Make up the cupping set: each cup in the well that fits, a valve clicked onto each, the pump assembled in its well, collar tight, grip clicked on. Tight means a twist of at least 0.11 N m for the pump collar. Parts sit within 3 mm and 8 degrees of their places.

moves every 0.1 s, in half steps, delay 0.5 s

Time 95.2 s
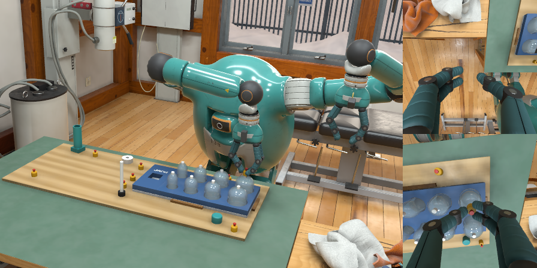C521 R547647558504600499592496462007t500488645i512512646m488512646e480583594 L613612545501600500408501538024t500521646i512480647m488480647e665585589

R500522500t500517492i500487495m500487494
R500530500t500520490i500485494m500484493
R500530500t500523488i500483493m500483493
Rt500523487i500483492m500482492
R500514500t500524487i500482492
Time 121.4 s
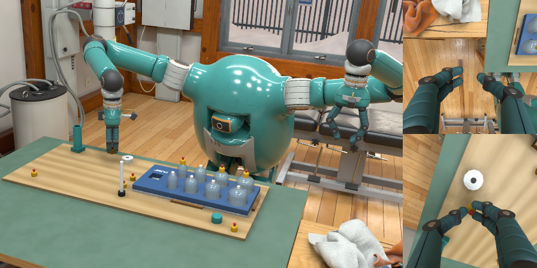C521 R444656605500600499517499401006t500488645i512511646m488511646e411585669 L613612545501600500408501538024t500521646i512480647m488480647e665585589

R596470454498512498500e550468411
R596472452498512498500e557472414
R596474452498512498500e566476417
R596476452498512498500e569478424
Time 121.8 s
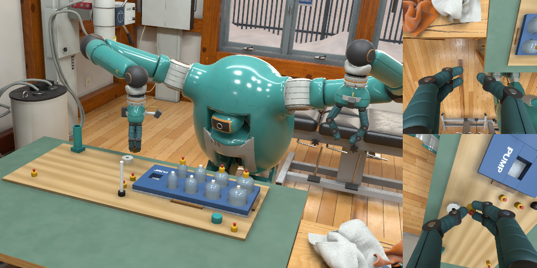C521 R465648595500600498508498400006t500488645i512511646m488511646e416580648 L613612545501600500408501538024t500521646i512480647m488480647e664585589

R598480454498512498500
R596490454498510500500
R592500457498510500500
R566514469498508498500
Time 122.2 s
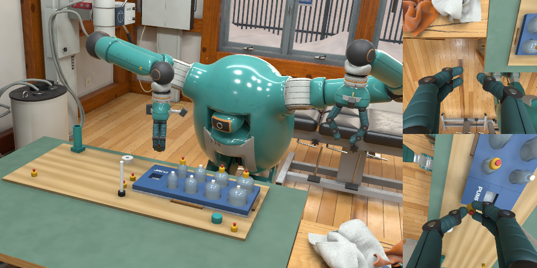C521 R486642585500600497499497400006t500488645i512511646m488511646e429574628 L613612545501600500408501538024t500521646i512480647m488480647e665585589

R538524482498504498500e531504477
R513518492498502498500
R504506497
hold
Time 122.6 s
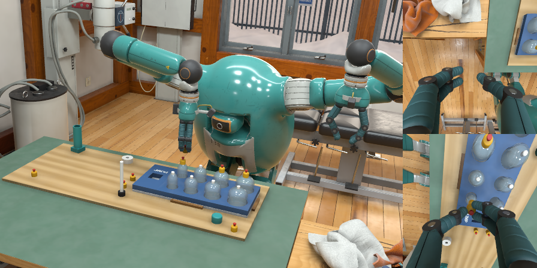C521 R507639574499600497490497401006t500488645i512511646m488511646e446572613 L613612545501600500408501538024t500521646i512480647m488480647e664585589

hold
R498510500502500500500
R498522498
R500524498502500500500
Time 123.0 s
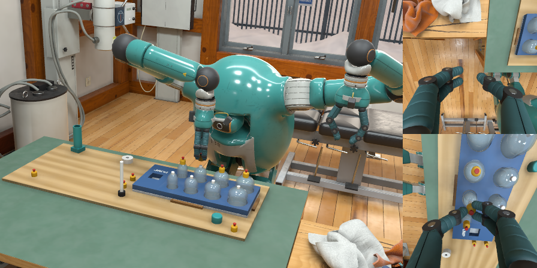C521 R514642571500600496486496401006t500488645i512511646m488511646e450572609 L613612545501600500408501538024t500521646i512480647m488480647e664585589

R500518500
R500514500
R500512500
hold
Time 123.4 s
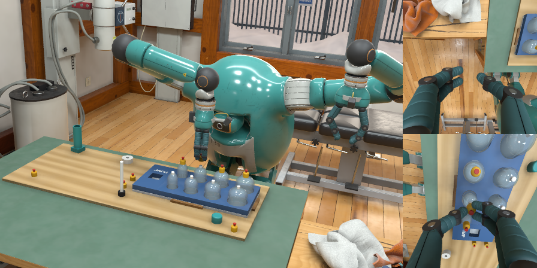C521 R514644571500600496486496401006t500488645i512511646m488511646e450574609 L613612545501600500408501538024t500521646i512480647m488480647e665585589

hold
hold
R500506500t500514494i500488495m500489496
R500512500t500518491i500485493m500486494
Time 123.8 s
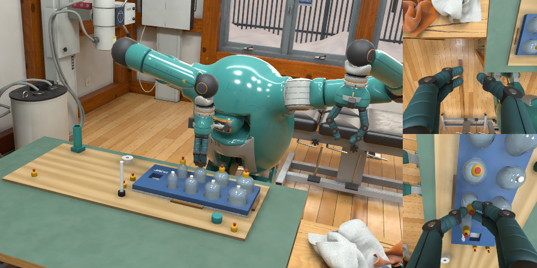C521 R514647571500600497486497401006t500488645i512511646m488511646e450575608 L613612545501600500408501538024t500521646i512480647m488480647e665585589

R500522500t500519491i500485493m500485494
R500530502
R498530502t500519490i500484493m500484493
R498526500t500520489m500483492
R498512500t500521489i500483493
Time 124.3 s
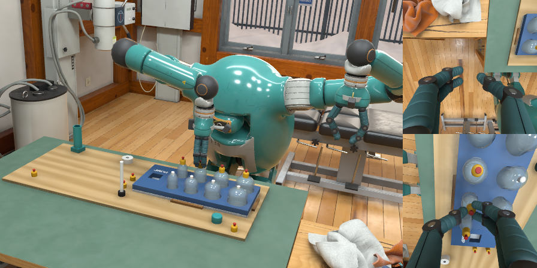C521 R514648570500600497486497401006t500488645i512511646m488511646e450576608 L613612545501600500408501538024t500521646i512480647m488480647e665585589

R500500500t500523488i500482492m500482492
R500488500i500481491m500481491
R500480500t500524487
R500484500t500523488
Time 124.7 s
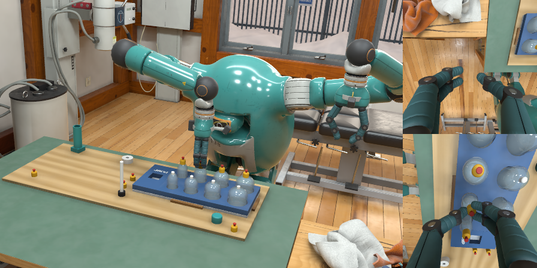C521 R514649571501600496486496401005t500488644i512510645m488510646e450576607 L613612546501600500408501538024t500521646i512480647m488480647e665585589

R500494500
hold
hold
R500510500t500521489i500482492m500482492e502498500
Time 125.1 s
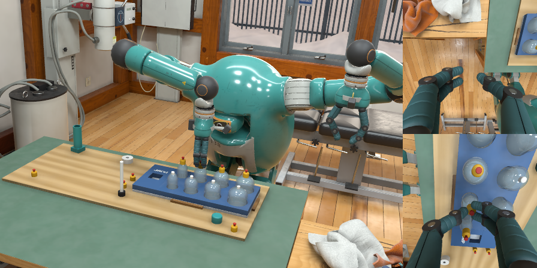C521 R514648570500600497487497401004t500489644i512510645m488510646e450576607 L613612545501600500408501538024t500521646i512480647m488480647e665586589

R500518500
R500514502
hold
hold
Rt500520490i500483493m500483492
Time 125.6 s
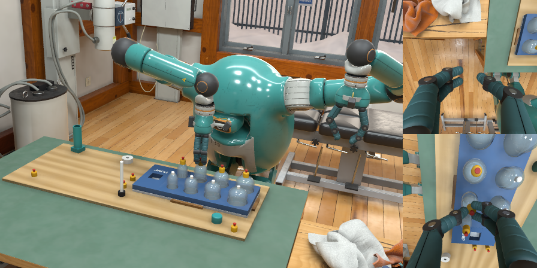C521 R514646570500600497486497401004t500489644i512510645m488510646e450575608 L613612545501600500408501538024t500521646i512480647m488480647e664585589

Rt500515493i500487495m500487495
Rt500505498i500496499m500496499
Rt500499500i500501500m500501500
Rt500498500i500502500m500502500
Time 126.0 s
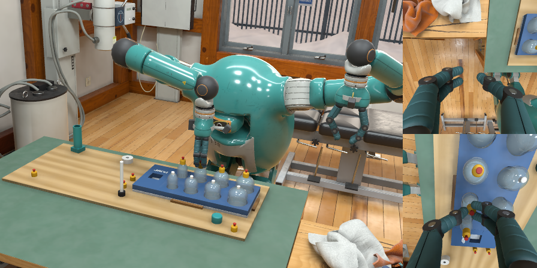C521 R514648571500600497486497401004t500489644i512510646m488510646e450575608 L613612545501600500408501538024t500521646i512480647m488480647e664585589

R500502498t500498499i500503499m500503499
Rt500497500i500504500m500504500
Rt500493500i500508500m500508500
Rt500492501i500508501m500508501
Rt500496501i500505501m500505501
Rm500502500
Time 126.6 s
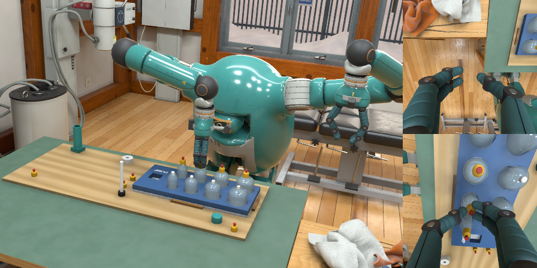C521 R514648571500600497486497401009t500486645i512512646m488512646e450576608 L613612545501600500408501538024t500521646i512480647m488480647e665585589

R500496500
R494478501
R486458500500504500500
R464454502500510500500
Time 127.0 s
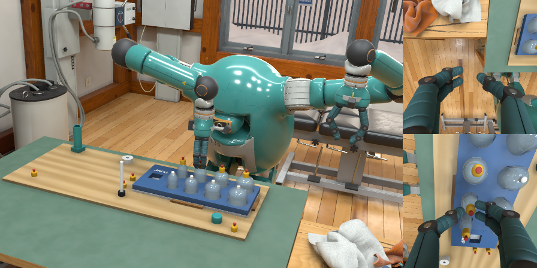C521 R514649570500600497486497401023t500479645i512519646m488519647e450576607 L613612545501600500408501538024t500521646i512480647m488480647e665585589

R442464505502518500500
R418488507502524500500e445494545
R404508507502526498500e439504550
R398524508502528500500e437516551
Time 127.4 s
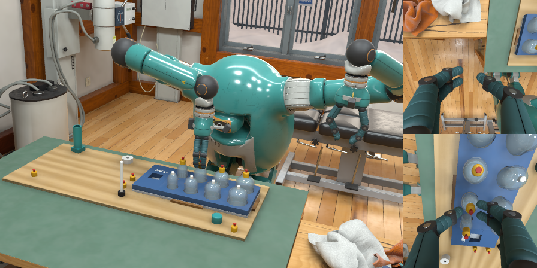C521 R513645571500600497486497401024t500479645i512520647m488520646e449574609 L613612545501600500408501538024t500521646i512480647m488480647e665585589

R400534508502528500500e443522548
R404538507502528500500e447522549
R406542507504528499500e455522546
R408546507502526500500
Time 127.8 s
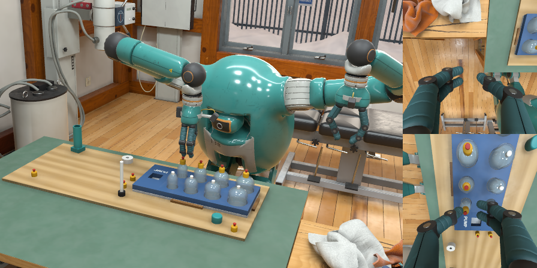C521 R502640571500600497474498403024t500479645i512520647m488520646e441572616 L613612545501600500408501538024t500521646i512480647m488480647e665585589

R416548505502522500500
R440546506502516502500
R468536503500510502500
R488520500
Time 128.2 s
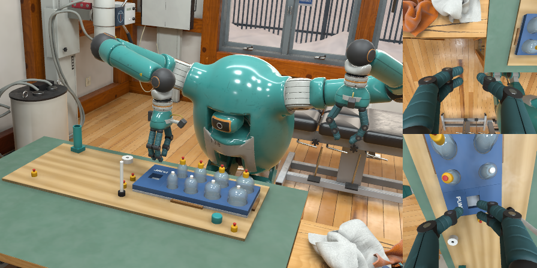C521 R478647574501600499452500412024t500479645i512520647m488520646e426578629 L613612545501600500408501538024t500521646i512480647m488480647e665585589

R498506500
hold
hold
R500514500
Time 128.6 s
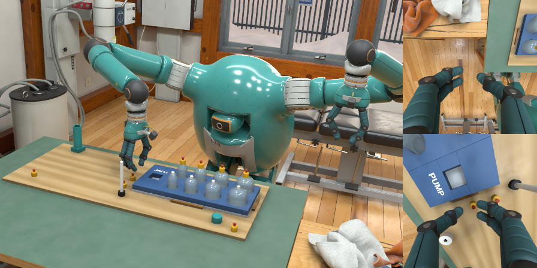C521 R463656575502600500440501420024t500479645i512520647m488520646e421582634 L613612545501600500408501538024t500521646i512480647m488480647e665585589

R502526500
R502528500
R500522500
hold
R500504500
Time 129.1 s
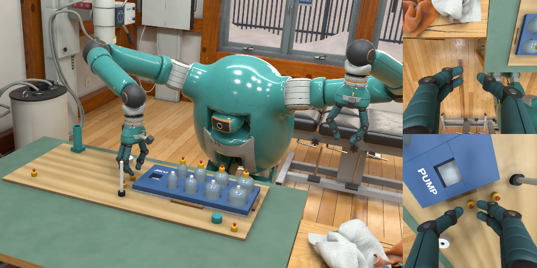C521 R462659575501600500439501421024t500479645i512520647m488520646e420584635 L613612545501600500408501538024t500521646i512480647m488480647e665585589

R500500500
hold
Rt500504500i500495500m500496500
Rt500505500i500494500
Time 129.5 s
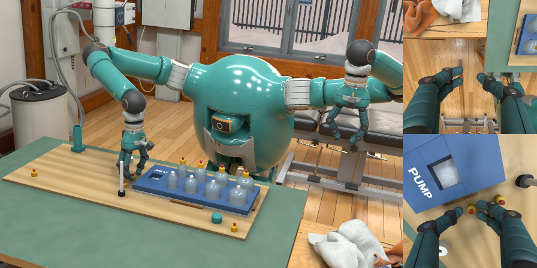C521 R462664575501600500439501421024t500479645i512520647m488520646e420585634 L613612545501600500408501538024t500521646i512480647m488480647e665585589

Rt500505500i500494500m500495500
Rt500505500i500494500m500495500
Rt500505500i500494500m500495500
Rt500505500m500495500
Rt500502499i500498499m500499500
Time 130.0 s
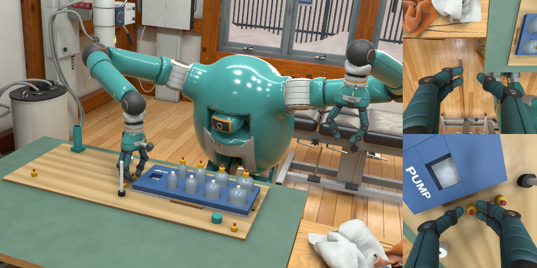C521 R462665575501600500439501421021t500481646i512518647m488519646e420586634 L613612545501600500408501538024t500521646i512480647m488480647e665585589

Rt500505497i500496497m500497498
Rt500509495i500493496m500494497
Rt500510496i500492497m500493497
R502496500m500492497
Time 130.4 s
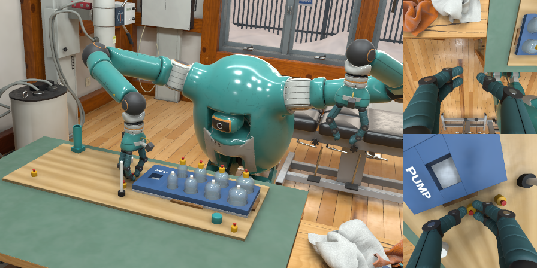C521 R462665575501600500439501421009t500486646i512512647m488513647e420586634 L613612545501600500408501538024t500521646i512480647m488480647e665585589

R506478497
R517456491e511478494
R541444477e526472474
R565444463498500502500e541468455
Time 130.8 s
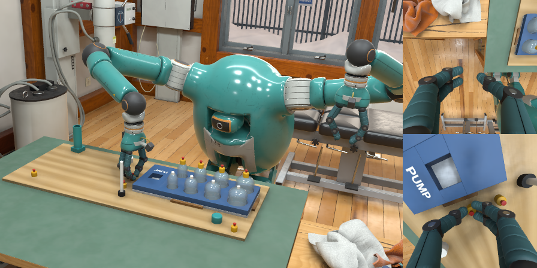C521 R462665575501600500439501421007t500488645i512511646m488513646e420586634 L613612545501600500408501538024t500521646i512480647m488480647e665585589

R580450455496500503500
R585456452496500503500
R585460452
R582464454496500503500
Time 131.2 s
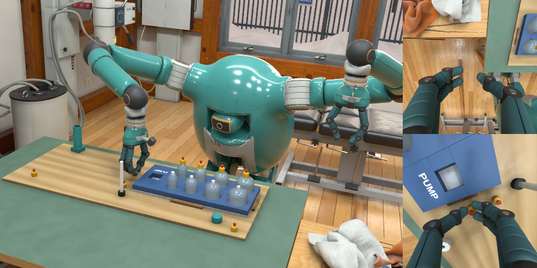C521 R466657573501600500439501421006t500488645i512510646m488513646e423582631 L613612546501600500408501538024t500521646i512480647m488480647e665585589

R565472465e554484461
R545482477e539486476
R520492489
R506498497
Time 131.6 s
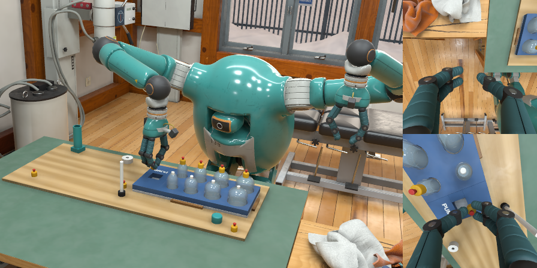C521 R481648564499600498439498421006t500488645i512510646m488512646e432578622 L613612545501600500408501538024t500521646i512480647m488480647e665585589

hold
hold
R500510498498500498500
R500520498
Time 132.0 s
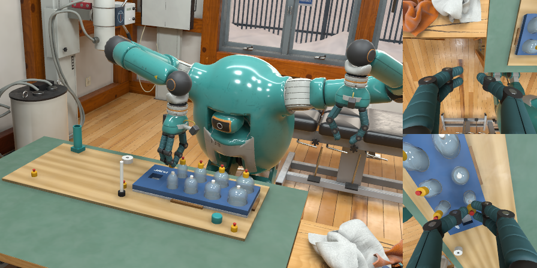C521 R494642557498600497439496421006t500488645i512510646m488512646e444574612 L613612545501600500408501538024t500521646i512480647m488480647e665585589

R500524500
R502520500
R500516500
R500510500
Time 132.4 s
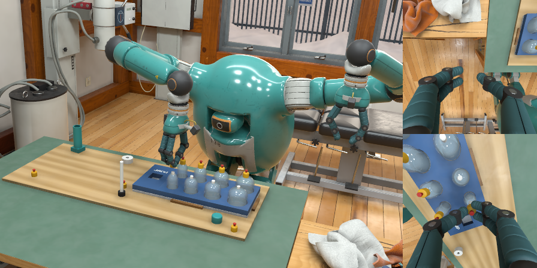C521 R494642557498600497439496421006t500488645i512510646m488512646e444575612 L613612545501600500408501538024t500521646i512480647m488480647e665585589

R500506500
R500502500
hold
hold
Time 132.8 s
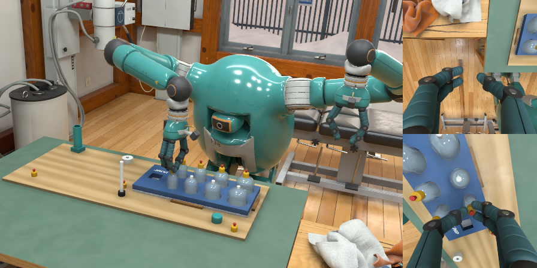C521 R494647556499600496439496421006t500488645i512510646m488512646e443577611 L613612545501600500408501538024t500521646i512480647m488480647e665585589

R500506500t500514493i500490495m500488495
R500512500t500518491i500486494m500485493
R500522500
R500530500502500500500t500520490i500485494m500483493
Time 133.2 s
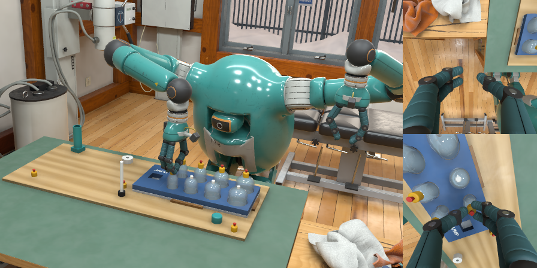C521 R494648556499600496439496421006t500488645i512510646m488512646e443577611 L613612545501600500408501538024t500521646i512480647m488480647e665585589

R498530500t500521489i500483492
R498526500t500522488i500482492m500482493
R498514500t500523487i500482491m500481492
R498500500
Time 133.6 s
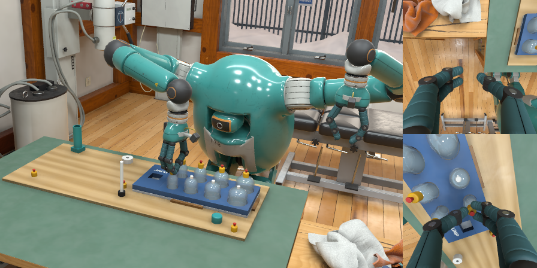C521 R494649556499600495439496421005t500489644i512510646m488512645e443578611 L613612546501600500408501538024t500521646i512480647m488480647e665585589

R498490498
R498480498
R500482500
hold
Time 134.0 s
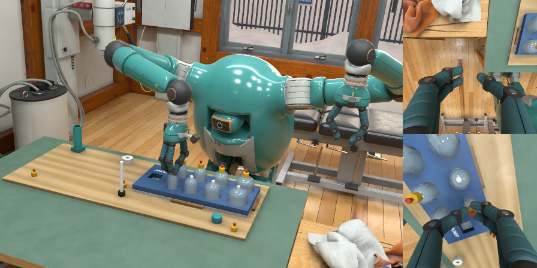C521 R494649556499600496439496421004t500490643i512509645m488512645e443578611 L613612546501600500408501538024t500521646i512480647m488480647e665585589

hold
hold
R500510500e502498500
R500520500
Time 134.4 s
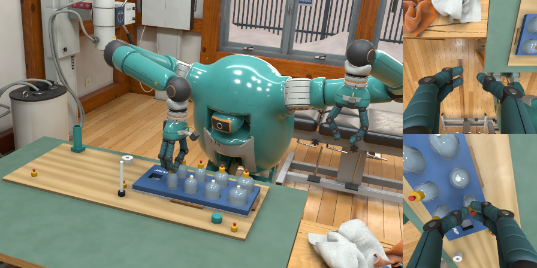C521 R494646556499600496439497421003t500490643i512509645m488513646e443577611 L613612545501600500408501538024t500521646i512480647m488480647e665585589

R500516500
R500508500
hold
hold
Rt500511495i500491496m500490496
